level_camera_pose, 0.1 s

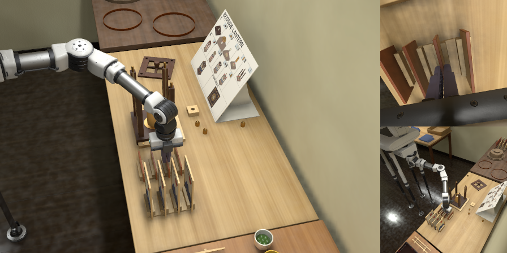R -59 1219 1077, 0 100 -2, 97 0 24, 4. Base. Camera 1275, 2 70 71, 100 -2 0
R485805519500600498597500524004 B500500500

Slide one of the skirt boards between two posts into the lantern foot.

R485802519500600498597500524000
